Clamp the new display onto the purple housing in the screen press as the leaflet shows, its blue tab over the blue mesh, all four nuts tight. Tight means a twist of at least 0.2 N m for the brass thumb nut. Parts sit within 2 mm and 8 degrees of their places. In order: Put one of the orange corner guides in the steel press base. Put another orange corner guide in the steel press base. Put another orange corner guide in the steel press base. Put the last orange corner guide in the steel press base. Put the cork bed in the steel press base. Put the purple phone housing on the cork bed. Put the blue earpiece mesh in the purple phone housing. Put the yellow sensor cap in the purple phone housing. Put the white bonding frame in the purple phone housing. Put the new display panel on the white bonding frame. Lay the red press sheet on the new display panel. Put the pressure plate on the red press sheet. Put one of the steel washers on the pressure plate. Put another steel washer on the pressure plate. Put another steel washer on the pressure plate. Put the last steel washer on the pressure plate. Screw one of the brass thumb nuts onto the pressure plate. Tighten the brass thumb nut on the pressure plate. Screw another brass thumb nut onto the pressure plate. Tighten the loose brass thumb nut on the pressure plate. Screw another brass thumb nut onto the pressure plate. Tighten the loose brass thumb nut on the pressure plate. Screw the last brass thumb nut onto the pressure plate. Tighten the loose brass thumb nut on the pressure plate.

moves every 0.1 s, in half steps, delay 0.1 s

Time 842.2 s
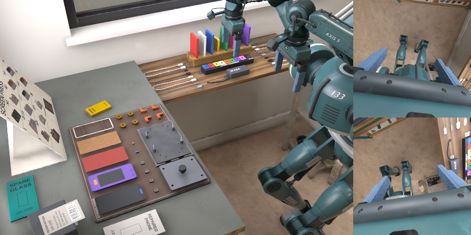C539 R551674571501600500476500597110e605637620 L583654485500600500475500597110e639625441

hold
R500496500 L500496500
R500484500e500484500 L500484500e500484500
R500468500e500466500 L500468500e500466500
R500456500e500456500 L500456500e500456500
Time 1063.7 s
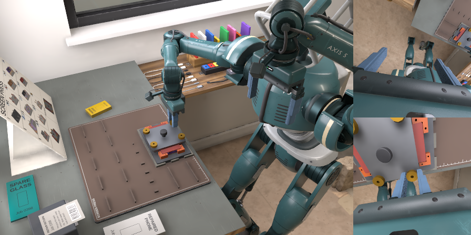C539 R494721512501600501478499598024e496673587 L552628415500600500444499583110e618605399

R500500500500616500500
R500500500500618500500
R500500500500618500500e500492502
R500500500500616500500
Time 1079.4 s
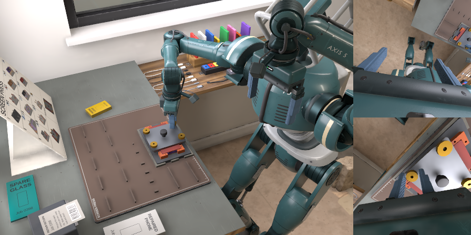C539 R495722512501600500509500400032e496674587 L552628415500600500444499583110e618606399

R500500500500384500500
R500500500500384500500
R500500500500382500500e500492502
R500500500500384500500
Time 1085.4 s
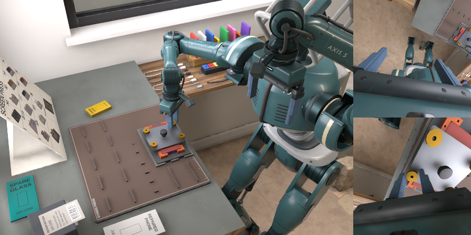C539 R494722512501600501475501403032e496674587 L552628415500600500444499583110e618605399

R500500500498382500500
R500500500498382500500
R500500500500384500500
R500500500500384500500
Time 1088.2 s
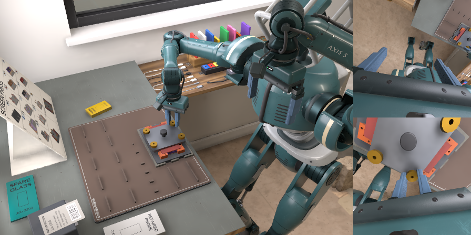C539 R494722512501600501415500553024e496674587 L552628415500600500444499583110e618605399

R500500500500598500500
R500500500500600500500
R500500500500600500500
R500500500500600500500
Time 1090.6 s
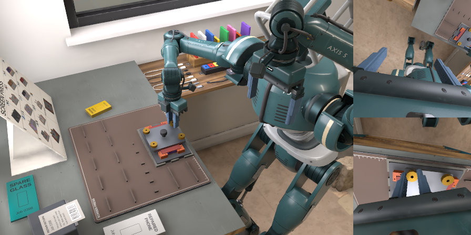C539 R494723512501600500562500422023e496673588 L552628415500600500444499583110e618606399

R500500500500488500500
hold
hold
hold
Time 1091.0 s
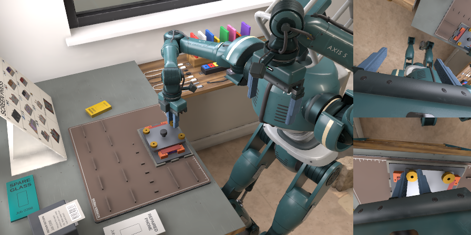C539 R494723512501600500565499424023e496674588 L552628415500600500444499583110e618605399

hold
R500500500500498500527
hold
hold
hold
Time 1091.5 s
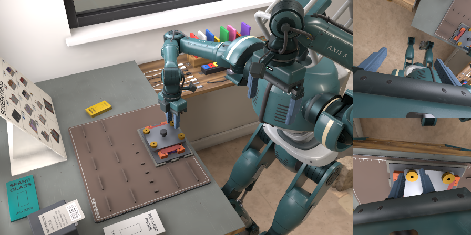C539 R494723512501600500566499425043e496674588 L552628415500600500444500583110e618606399

hold
hold
hold
R500486500
R500464500500498500500
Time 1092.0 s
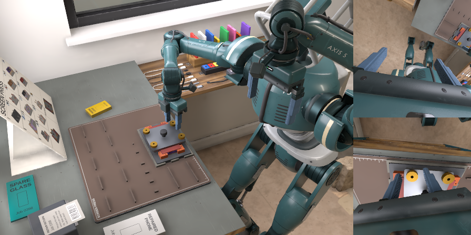C539 R494722512501600500566499425050e496673587 L552628415500600500444499583110e618606399

R502438500500472500500
R502414502500438500500
R504400506500420500500
R505400508500416500500
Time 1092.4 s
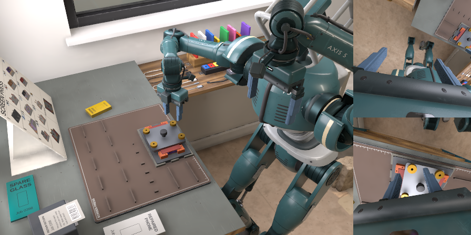C539 R495707513501600500586499448050e494669586 L552628415500600500444500583110e618605399

R509422515500430502500
R511454519500452500500
R509478515500472500500
hold
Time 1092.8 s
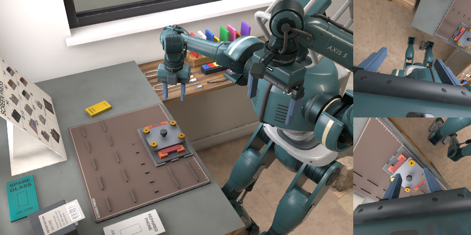C539 R496692516500600499600500491050e494667586 L552628415500600500444499583110e618606399

R500500502
hold
hold
hold
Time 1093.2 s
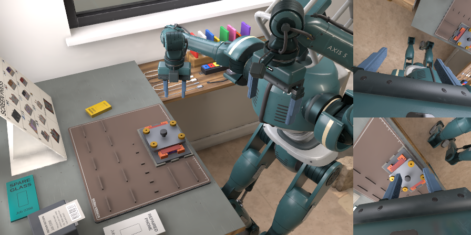C539 R496692516500600499600500494050e495667586 L552628415500600500444499583110e618605399

hold
hold
hold
hold
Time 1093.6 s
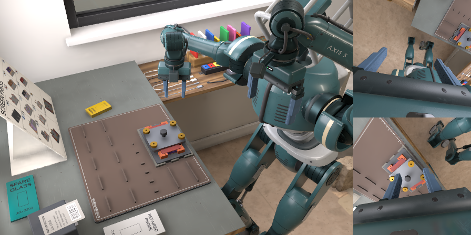C539 R496692516500600499600500493050e495667586 L552628415500600500444499583110e618605399

hold
hold
hold
hold
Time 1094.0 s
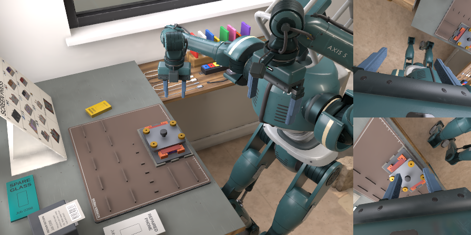C539 R496692516500600499600500493050e495667586 L552628415500600500444499583110e618605399

done
